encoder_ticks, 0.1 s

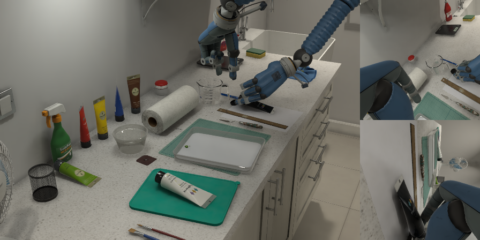R joints 104 36 36 99 -54 23 -90, 813 -178 40, 84 1 -55, 0 100 0, 16, tips 26 46 197, 28 103 199, 11 72 101, -19 68 90. L joints 141 -8 0 84 -143 37 131, 765 123 284, -17 0 -99, -85 51 15, 38, tips 26 -31 198, 27 -119 200, 11 -70 120, -19 -65 107. Torso joints 367. Camera 105 1664 938, 43 -78 -45, -88 -47 -2
3237,2454,2453,3174,1436,2310,1022,16,26,46,197,28,103,199,11,72,101,-19,68,90,3655,1962,2046,2999,419,2474,3542,38,26,-31,198,27,-119,200,11,-70,120,-19,-65,107,367

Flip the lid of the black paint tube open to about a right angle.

3222,2452,2460,3163,1425,2313,1028,1,30,77,187,34,71,188,11,72,102,-19,68,91,3654,1959,2044,2995,417,2479,3546,37,26,-31,198,27,-119,200,10,-70,120,-18,-65,106,367
